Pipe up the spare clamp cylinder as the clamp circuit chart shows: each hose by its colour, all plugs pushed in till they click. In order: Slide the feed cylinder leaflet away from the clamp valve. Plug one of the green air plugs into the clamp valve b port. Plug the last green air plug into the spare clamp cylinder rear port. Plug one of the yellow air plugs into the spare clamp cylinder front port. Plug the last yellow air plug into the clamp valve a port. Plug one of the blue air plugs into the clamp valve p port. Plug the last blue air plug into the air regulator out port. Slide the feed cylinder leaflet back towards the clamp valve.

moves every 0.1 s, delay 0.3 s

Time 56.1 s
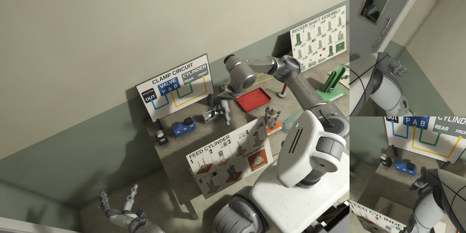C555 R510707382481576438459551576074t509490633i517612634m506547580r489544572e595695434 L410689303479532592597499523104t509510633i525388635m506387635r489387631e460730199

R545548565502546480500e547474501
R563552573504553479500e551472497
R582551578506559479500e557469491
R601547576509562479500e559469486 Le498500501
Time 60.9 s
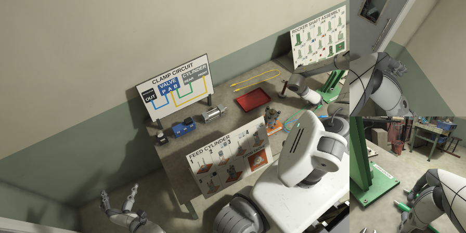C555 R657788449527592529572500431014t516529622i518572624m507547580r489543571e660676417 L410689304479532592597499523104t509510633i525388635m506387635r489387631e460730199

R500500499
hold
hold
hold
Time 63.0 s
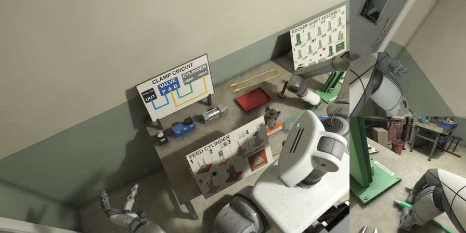C555 R658791450527592529572500431000t518539621i519562622m507547576r489543567e659678418 L410689304479532592597499523104t509510633i525388635m506387635r489387631e460730199

R501497499t502521491m500500497r500501497
R501489499t502521491m500500497
R500479499t501521491m500501497r500501498
R499468499t501521491
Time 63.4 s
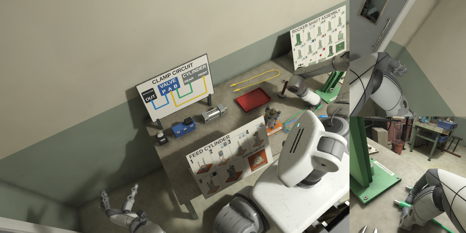C555 R658791450527592529572500431000t518539621i520562623m507547572r489544563e659678418 L410689304479532592597499523104t509510633i525388635m506387635r489387631e460730199

R500459498500499500500t501521491m500501499r500502499
R500450499501497501500t501521491
R500445499501495502500t501521491
R499443499502494502500t501521491
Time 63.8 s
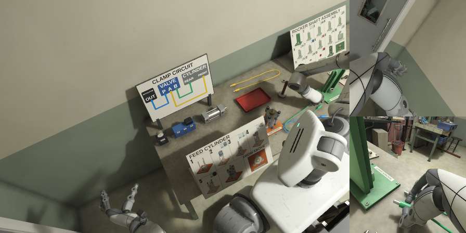C555 R658784450527592529573500431000t518539621i520562623m507548568r489545561e662673416 L410689304479532592597500523104t509510633i525388635m506387635r489387631e460730199

R496443499502493502500t502521491
R492444501502492502500t502521491
R486446503502492503500t502521491
R478449506503491503500t502521491
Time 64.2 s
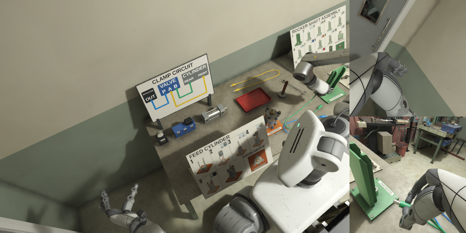C555 R657762450522592532577504436000t518539621i520562623m507548568r489547560e671662405 L410689304479532592597500523104t509510633i525388635m506387635r489387631e460730199

R470454508503490503500t502521491
R462462510502490504500t502521491
R456469511502490504500t502521491
R451476512502490504500t502521491
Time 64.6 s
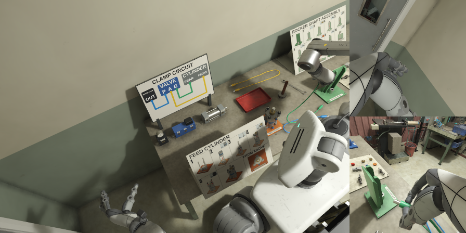C555 R652740451515592538583509446000t518539621i520562623m507548568r489547560e677656396 L410689304479532592597499523104t509510633i525388635m506387635r489387631e460730199

R449481513502490504500t502521491e478495522
R448485513502490504500t502521491e474494524
R447488512502490505500t502521491
R447491508501490505500t502521491
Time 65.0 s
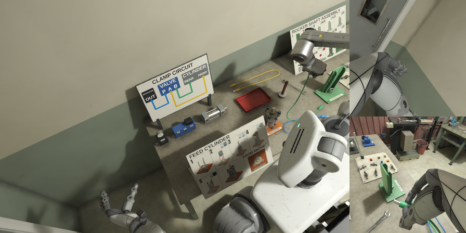C555 R634727456504591542590515458000t518539621i520562623m507548568r489547560e673654400 L410689304479532592597499523104t509510633i525388635m506387635r489387631e460730199

R447491504501490505500t502521491
R446490500502490505500t502521491
R446491497502490505500t502521491
R446491493501490505500t502521491e469495517
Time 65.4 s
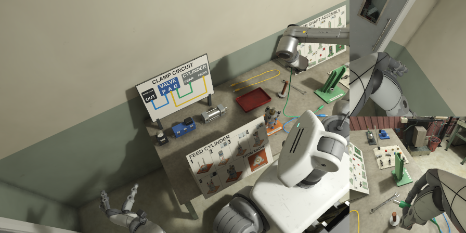C555 R612722462493590543593521471000t518539621i520562623m507548568r489547560e663653410 L410689304479532592597499523104t509510633i525388635m506387635r489387631e460730199

R446491489500490505500t502521491
R448491486500490504500t502521491
R448491484500491504500t502521491
R449491483500491505500t502521491
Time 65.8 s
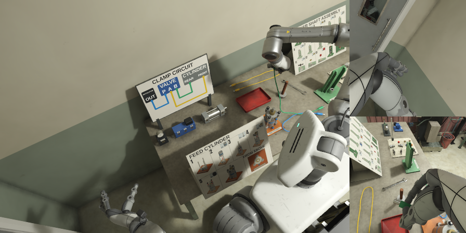C555 R589719462481588543595528485000t518539621i520562623m507548568r489547560e651652418 L410689304479532592597499523104t509510633i525388635m506387635r489387631e460730199

R449491481500491505500t502521491
R450492479500492504500t502521491e463494510
R450492477500492504500t502521491e461493508
R451492476500492504500t502521491
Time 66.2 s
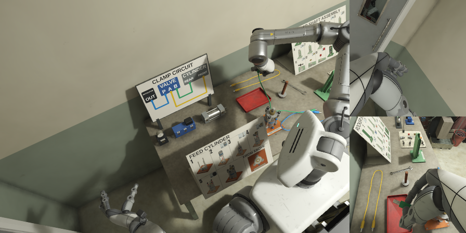C555 R566715456471587540594533498000t518539621i520562623m507548568r489547560e637650424 L410689304478532592597499523104t509510633i525388635m506387635r489387631e460730199

R452492475500492504500t502521491
R453491474499493504500t502521491
R453492473499493504500t502521491
R453492472499493504500t502521491
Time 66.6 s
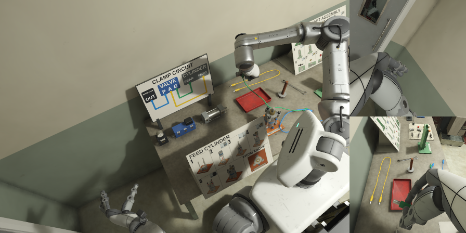C555 R545712448462585537592537508000t518539621i520562623m507548568r489547560e621648428 L410689304479532592597499523104t509510633i525388635m506387635r489387631e460730199

R454493471499494503500t502521491
R454493470499494503500t502521491e455495495
R454494471500494503500t502521491
R454495471500494503500t502521491
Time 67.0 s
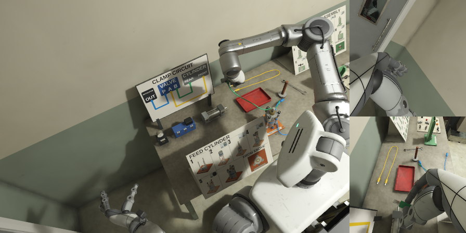C555 R524709437455583532589542517000t518539621i520562623m507548568r489547560e604647430 L410689304479532592597499523104t509510633i525388635m506387635r489387631e460730199

R455496470499494503500t502521491
R455497469499495503500t502521491
R456499469499495503500t502521491
R456503468500496503500t502521491
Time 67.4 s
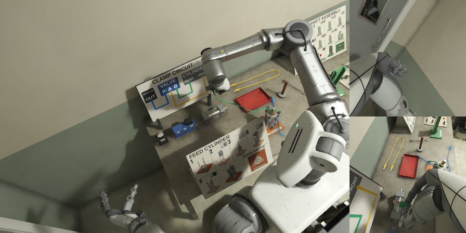C555 R504707425450582527586545524000t518539621i520562623m507548568r489547560e585646427 L410689303479532592597499523104t509510633i525388635m506387635r489387631e460730199

R460509467500496503500t502521491
R467520467499496503500t502521491
R480531471499496502500t502521491i503480488
R499543480499496502500t502521491
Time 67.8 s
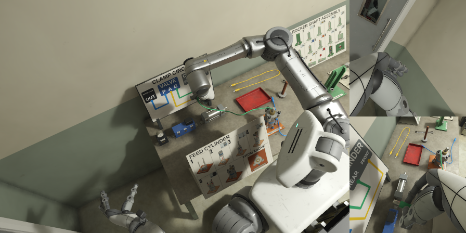C555 R484707413446581523583547529000t518539621i520562623m507548568r489547560e567647422 L410689304479532592597499523104t509510633i525388635m506387635r489387631e460730199

R513550489500496502500t502521491
R516554497499497502500t502521491
R513555500499498502500t502521491
R507556503499498501500t502521490
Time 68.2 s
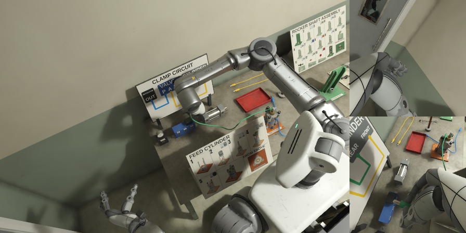C555 R474719401443580519581549533000t518539621i520562623m507548568r489547560e555653418 L409689303479532592597499523104t509510633i525388635m506387635r489387631e460730199

R503556505499497501500t502521490
R501555507t502521491e497530502
R500554508500498501500t502521491e496530500
R498552510t502521491e495533499
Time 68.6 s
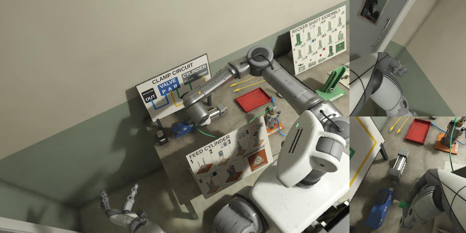C555 R479742400440579517578552535000t518539621i520562623m507548568r489547560e556666422 L410689304479532592597499523104t509510633i525388635m506387635r489387631e460730199

R498549510500499500500t502521491
R498541508t502521491
R499533506t502521491
R499524505t502521491
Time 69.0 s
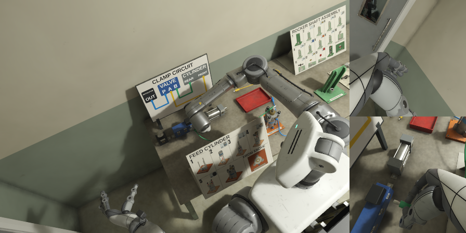C555 R477765404439578515576553537000t518539621i520562623m507548568r489547560e555679422 L410689303479532592597499523104t509510633i525388635m506387635r489387631e460730199

R500518503t502521491
R500508502t502521491
R501502500t502521491
Rt502521490
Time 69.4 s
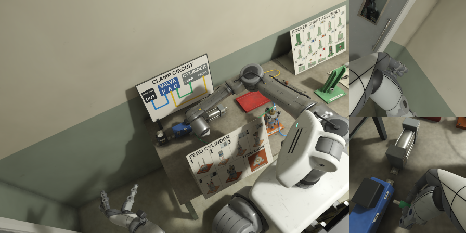C555 R476780406439578514577552537000t518539621i520562623m507548568r489547560e553689421 L410689303479532592597499523104t509510633i525388635m506387635r489387631e460730199

Rt502521490
Rt502521491
Rt502521491
R502499500t502521491
Rt502521491
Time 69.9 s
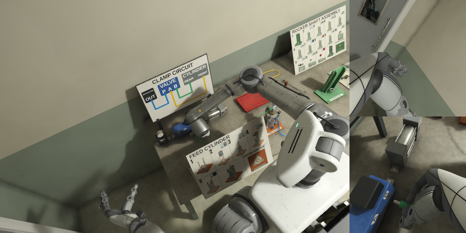C555 R476782407439578514576552538000t518539621i520562623m507548568r489547560e553691421 L410689303479532592597499523104t509510633i525388635m506387635r489387631e460730199

R502499500t502521491
Rt502521491
Rt502521491
Rt502521491
R503492499t502521490
R504481497t502521490
R507468495500500501500t502521491
R509458495t502521491
R512451497499501502500t502521491
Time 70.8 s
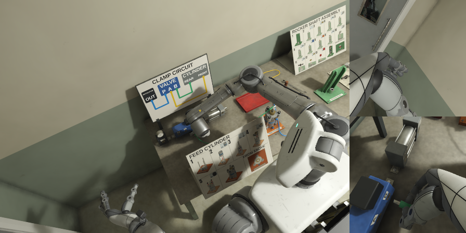C555 R477780407439578514576552538000t518539621i520562623m507548568r489547560e554689422 L410689304479532592597499523104t509510633i525388635m506387635r489387631e460730199

R515447500499501504500t502521491
R517445502499501505500t502521491
R517445503499501505500t502521491
R518446503499501506500t502521491
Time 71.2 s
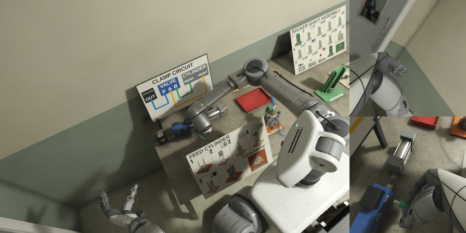C555 R480766405438577514576554537000t518539621i520562623m507548568r489547560e558680424 L410689303479532592597499523104t509510633i525388635m506387635r489387631e460730199

R518447504499501506500t502521491
R518446505498502506500t502521491
R518446505498502506500t502521491e532470503
R519447506499502506500t502521491
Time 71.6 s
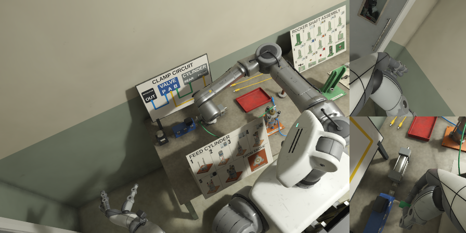C555 R486743406432572514572560536000t518539621i520562623m507548568r489547560e569666428 L410689304479532592597499523104t509510633i525388635m506387635r489387631e461730199

R520446507499501506500t502521491
R522447509499501506500t502521491
R523448511499502506500t502521491
R523450512498502506500t502521491
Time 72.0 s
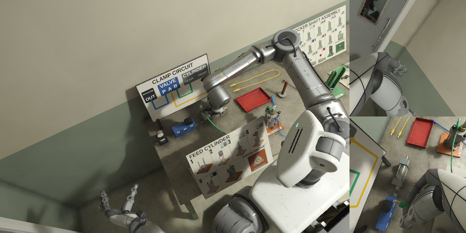C555 R493722408427566515567566533000t518539621i520562623m507548568r489547560e583654430 L410689304479532592597499523104t509510633i525388635m506387635r489387631e460730199

R523450512498502506500t502521491
R525450513499501505500t502521491e541482493
R526451514499501505500t502521491
R526451516499502505500t502521491
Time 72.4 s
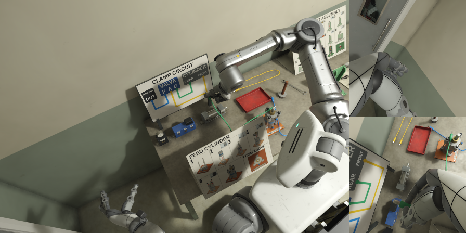C555 R501700412422560516562572530000t518539621i520562623m507548568r489547560e600646429 L410689303479532592597499523104t509510633i525388635m506387635r489387631e460730199

R526453517499502505500t502521491
R527454517499502506500t502521491
R528454518499502506500t502521491
R528454517499502505500t502521491
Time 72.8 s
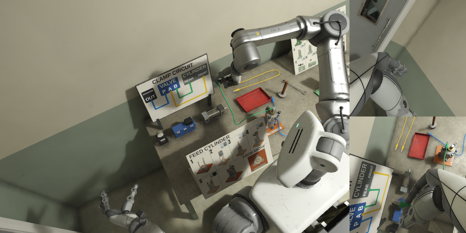C555 R513678419418554517557578528000t518539621i520562623m507548568r489547560e620639425 L410689303479532592597499523104t509510633i525388635m506387635r489387631e460730199

R527453517499501505500t502521491
R527454517499501505500t502521491
R527455517499502505500t502521491e521494489
R525459515499502504500t502521491e516493490
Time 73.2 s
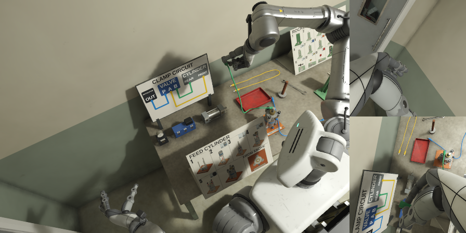C555 R522661425415549518552582525000t518539621i520562623m507548568r489547560e630638421 L410689304479532592597499523104t509510633i525388635m506387635r489387631e460730199

R521464513499502504500t502521491e512495492
R516472510t502521491
R513478508500501502500t502521491
R508486505500501502500t502521491
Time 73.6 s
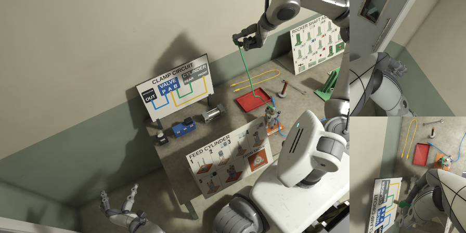C555 R533643432412544519547585523000t518539621i520562623m507548568r489547560e639636417 L410689304479532592597499523104t509510633i525388635m506387635r489387631e460730199

Rt502521491
Rt502521491
Rt502521491
R502499499t502521491
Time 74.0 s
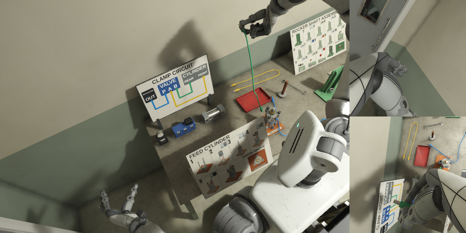C555 R538633436411541520545587522000t518539621i520562623m507548568r489547560e641635415 L410689304479532592597499523104t509510633i525388635m506387635r489387631e460730199

R502499499t502521491
Rt502521491
R502500499t502521491
Rt502521491i503480489
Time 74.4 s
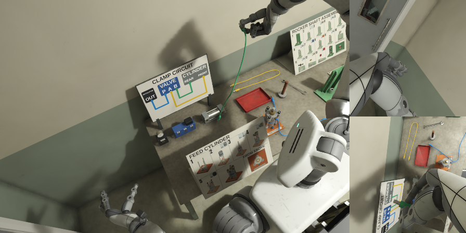C555 R538633436411541520544587522000t518539621i520562623m507548568r489547560e642635415 L410689304479532592597499523104t509510633i525388635m506387635r489387631e460730199

Rt502521491
Rt502521490
Rt502521490i503480488
Rt502521490
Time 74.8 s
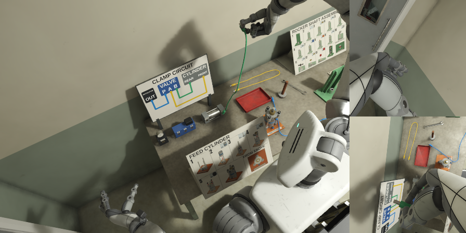C555 R538633436411541520544587522000t518539621i520562623m507548568r489547560e642635415 L410689304479532592597499523104t509510633i525388635m506387635r489387631e460730199

Rt502521490
Rt502521490
Rt502521490
Rt502521490
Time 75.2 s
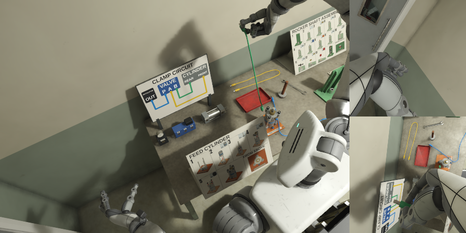C555 R538633436411541520544587522000t518539621i519562623m507548568r489547560e642635415 L410689304479532592597499523104t509510633i525388635m506387635r489387631e460730199

Rt502521490
Rt502521490
Rt502521490
Rt502521490
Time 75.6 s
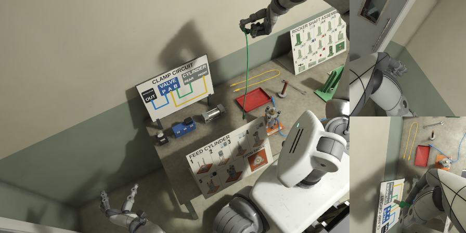C555 R538633436411541520544587522000t518540621i519562623m507548568r489547560e642635415 L410689304479532592597499523104t509510633i525388635m506387635r489387631e460730199

Rt502521490
Rt502521490
Rt502521490
Rt502521491
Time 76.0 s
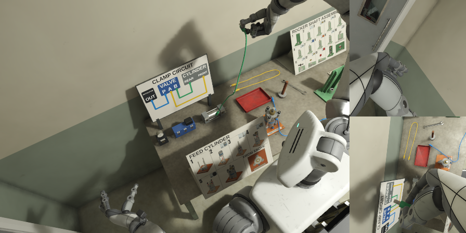C555 R538633436411541520544587522000t518540621i519562623m507548568r489547560e642635415 L410689304479532592597499523104t509510633i525388635m506387635r489387631e460730199

Rt502521491
Rt502521491
Rt502521490
Rt502521490
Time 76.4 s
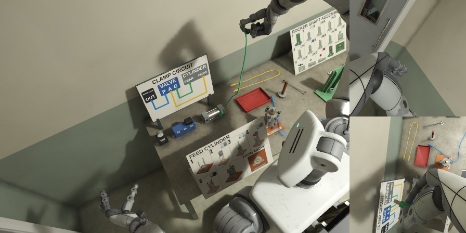C555 R538633436411541520544587522000t518540621i519562623m507548568r489547560e642635415 L410689304479532592597499523104t509510633i525388635m506387635r489387631e460730199

Rt502521490
Rt501521491
Rt501521491
Rt501521491
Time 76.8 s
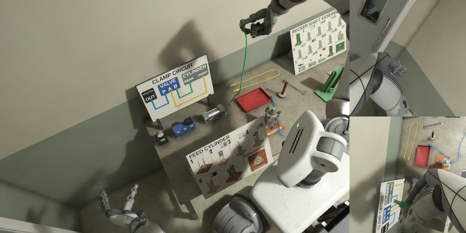C555 R538633436411541520544587522000t518539621i519562623m507548568r489547560e642635415 L410689304479532592597499523104t509510633i525388635m506387635r489387631e460730199

Rt501521490
Rt501521490
Rt501521490
Rt501521491
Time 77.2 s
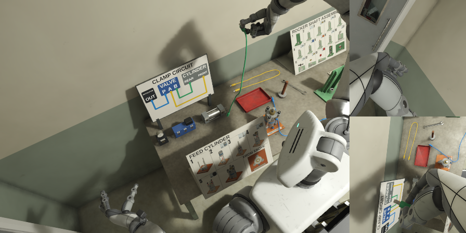C555 R538633436411541520544587522000t518539622i519562623m507548568r489547560e642635415 L410689304479532592597499523104t509510633i525388635m506387635r489387631e460730199

Rt501521491
Rt501521491
Rt501521490
Rt501521490
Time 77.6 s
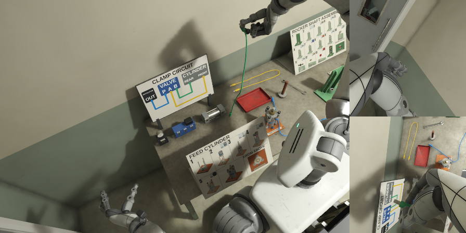C555 R538633436411541520544587522000t518539621i519562623m507548568r489547560e642635415 L410689304479532592597499523104t509510633i525388635m506387635r489387631e460730199

Rt501521491
Rt501521491
Rt501521491
Rt501521490
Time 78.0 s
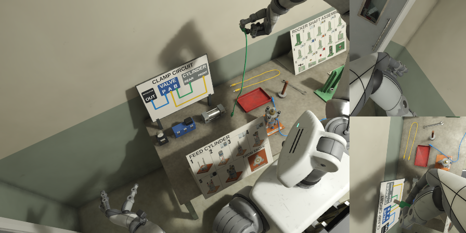C555 R538633436411541520544587522000t518539621i519562623m507548568r489547560e642635415 L410689304479532592597499523104t509510633i525388635m506387635r489387631e460730199

Rt501521490
Rt501521491
Rt501521491
Rt501521491
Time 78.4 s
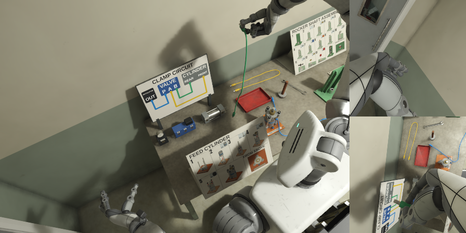C555 R538633436411541520544587522000t518539622i519562623m507548568r489547560e642635415 L410689304479532592597499523104t509510633i525388635m506387635r489387631e460730199

Rt501521491
Rt501521491
Rt501521491
Rt501521490
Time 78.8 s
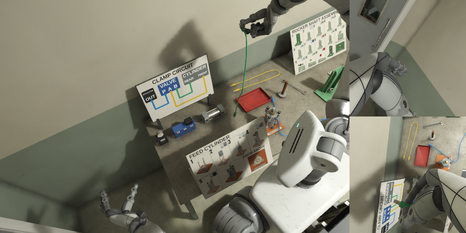C555 R538633436411541520544587522000t518539622i519562623m507548568r489547560e642635415 L410689304479532592597499523104t509510633i525388635m506387635r489387631e460730199

Rt501521490
Rt501521491
Rt501521491
Rt500521491
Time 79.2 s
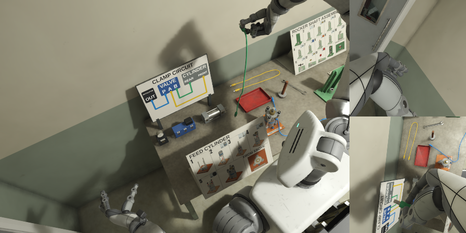C555 R538633436411541520544587522000t518539622i519562623m507548568r489547560e642635415 L410689304479532592597499523104t509510633i525388635m506387635r489387631e460730199

Rt500521491
Rt500521491
Rt500521491
Rt500521491
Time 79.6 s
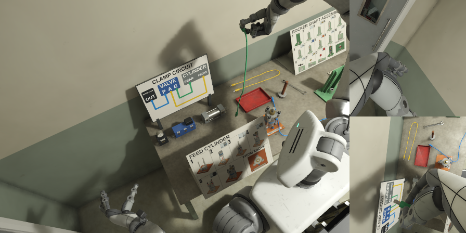C555 R538633436411541520544587522000t518539622i519562623m507548568r489547560e642635415 L410689304479532592597499523104t509510633i525388635m506387635r489387631e460730199

Rt500521491
Rt500521491
Rt500521490
Rt500521490
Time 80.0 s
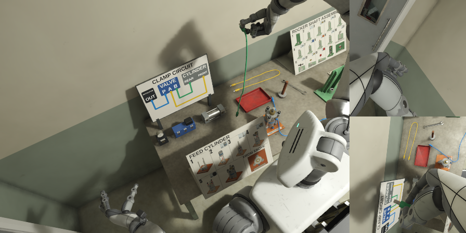C555 R538633436411541520544587522000t518539622i519562623m507548568r489547560e642635415 L410689304479532592597499523104t509510633i525388635m506387635r489387631e460730199

Rt500521491
Rt500521491
Rt500521491
Rt500521491
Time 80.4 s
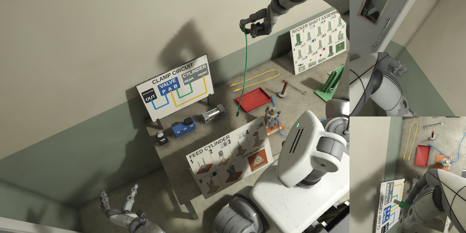C555 R538633436411541520544587522000t518539621i519562623m507548568r489547560e642635415 L410689304479532592597499523104t509510633i525388635m506387635r489387631e460730199

Rt500521491
Rt500521491
Rt500521490
Rt500521490
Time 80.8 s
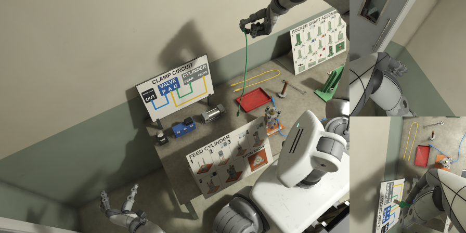C555 R538633436411541520544587522000t518539622i519562623m507548568r489547560e642635415 L410689304479532592597499523104t509510633i525388635m506387635r489387631e460730199

Rt500521491
Rt500521491
Rt500521491
Rt500521491
Rt500521490
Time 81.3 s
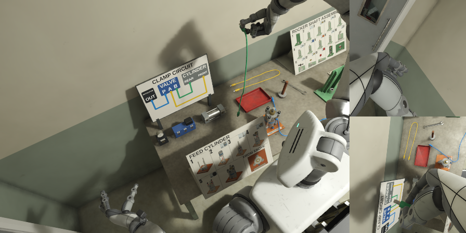C555 R538633436411541520544587522000t518539622i519562623m507548568r489547560e642635415 L410689304479532592597499523104t509510633i525388635m506387635r489387631e460730199

R500503498t500521490
R497512496500499499500t500521490
R492523495501499498500t500521491
R487534493501499497500t500521491
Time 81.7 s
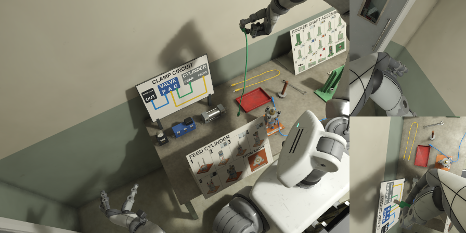C555 R538633436411541520544587522000t518539622i519562623m507548568r489547560e642635415 L410689304479532592597499523104t509510633i525388635m506387635r489387631e460730199

R484542492501499496500t499521491i504479488
R482547490501498495500t499521491
R481549490501498495500t499521490e487507509
R482549490501499495500t499521490
